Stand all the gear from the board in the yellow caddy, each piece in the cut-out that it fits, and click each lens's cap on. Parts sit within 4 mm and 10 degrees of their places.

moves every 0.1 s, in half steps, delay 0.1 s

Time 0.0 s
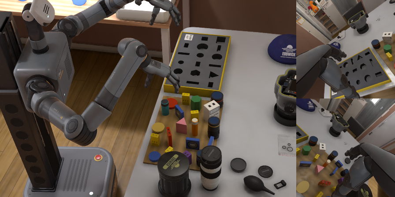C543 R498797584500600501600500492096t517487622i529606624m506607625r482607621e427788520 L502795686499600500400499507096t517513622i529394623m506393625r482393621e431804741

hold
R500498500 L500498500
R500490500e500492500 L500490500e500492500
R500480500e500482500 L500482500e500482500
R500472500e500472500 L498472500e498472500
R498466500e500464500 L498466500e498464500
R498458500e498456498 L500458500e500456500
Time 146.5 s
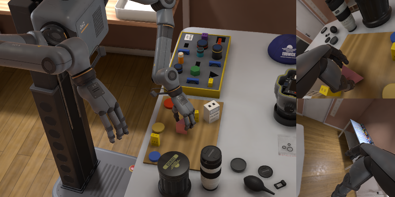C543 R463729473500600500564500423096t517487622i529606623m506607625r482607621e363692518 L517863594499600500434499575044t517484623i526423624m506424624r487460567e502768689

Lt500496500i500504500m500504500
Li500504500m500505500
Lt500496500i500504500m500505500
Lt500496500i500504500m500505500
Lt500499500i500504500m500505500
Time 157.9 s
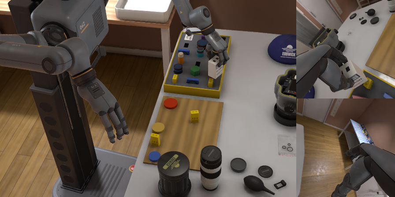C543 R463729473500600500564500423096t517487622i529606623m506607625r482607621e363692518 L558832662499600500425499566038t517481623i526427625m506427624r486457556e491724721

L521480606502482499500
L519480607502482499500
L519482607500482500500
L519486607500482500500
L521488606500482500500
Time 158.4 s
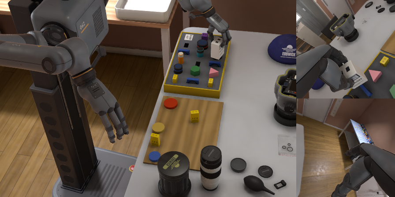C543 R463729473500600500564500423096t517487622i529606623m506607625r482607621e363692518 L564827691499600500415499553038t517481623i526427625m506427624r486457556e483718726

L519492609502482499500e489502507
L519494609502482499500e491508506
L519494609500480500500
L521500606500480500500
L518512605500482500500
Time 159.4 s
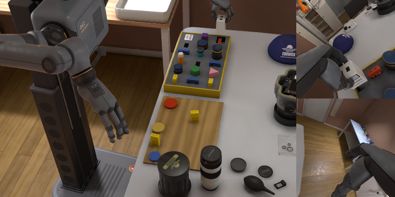C543 R463729473500600500564500423096t517487622i529606623m506607625r482607621e363692518 L574835744499600500403499524038t517481623i526427625m506427624r486457556e487733724

L499544504
L500520500
hold
hold
hold
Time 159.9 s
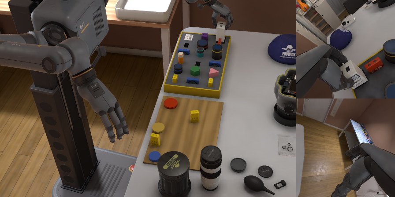C543 R463729473500600500564500423096t517487622i529606623m506607625r482607621e363692518 L574845746499600500403499524038t517481623i526427625m506427624r486457556e489744721

L500506500
L500514500498502499500
L499520498
L500522500
L500526500
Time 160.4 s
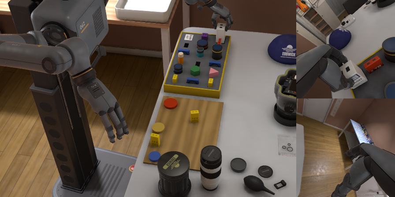C543 R463729473500600500564500423096t517487622i529606623m506607625r482607621e363692518 L574848746499600499403500525038t517481623i526427625m506427624r486457556e490748720

L500528500
L499516498
L500504500
L501498502
hold
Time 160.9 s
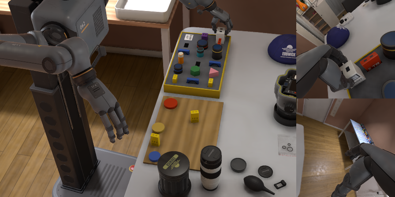C543 R463729473500600500564500423096t517487622i529606623m506607625r482607621e363692518 L574853746499600499403500525038t517481623i526427625m506427624r486457556e490755717

hold
L500510500t502482497i499510498m500509498
L500520500t501494499i500503499m500503499
L499518498t500501500i500499500m500499500
Lt500501500
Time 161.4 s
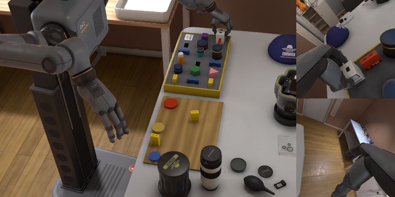C543 R463729473500600500564500423096t517487622i529606623m506607625r482607621e363692518 L574856746499600499403500525038t517481624i526427625m506427625r486457556e490760714

Lt500501500i500498500m500498500
Lt500502500i500498500m500498500
L498498501t500505500i501494500m500494500r500501502
L498492501r500501505e493492512
L500476500t500503500r500501505e491466527
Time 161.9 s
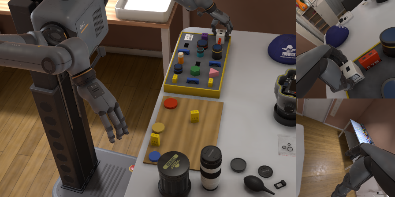C543 R462729473500600500564500423096t517487622i529606623m506607625r482607621e363692518 L574856746500600499403500525046t517485624i526423625m506423625r486457557e489762713

L499460498i500499500m500499500r500501505
L494448477500504500500r500501505
L485446452500510500500t500499500r500501505
L476460426500518500500
L470478405498524501500
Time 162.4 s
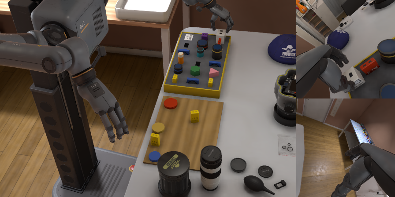C543 R463729473500600500564500423096t517487622i529606623m506607625r482607621e363692518 L573846741500600500404500528052t517488624i527419625m506419625r487459565e486744724

L465492395498528501500
L466496397498528501500
L466500397501528502500
L468500397500528500500
L466504397498528501500
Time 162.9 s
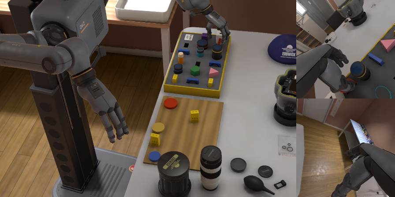C543 R463729473500600500564500423096t517487622i529606623m506607625r482607621e363692518 L564843715500600500413500550051t517487624i527419625m506419625r487459566e481733728

L466506399498526501500
L468508399500526500500
L466510399500528500500
L466510399501528502500
L466510399499528502500
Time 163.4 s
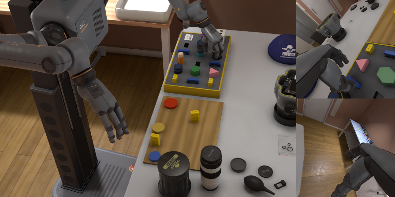C543 R462729473500600500564500423096t517487622i529606623m506607625r482607621e363692518 L555844688500600500429500570051t517487624i527419625m506419625r487459566e482733728

L468510399498528501500
L466512399500526500500
L468510399500526500500
L468508399500526500500
L466510399500528500500
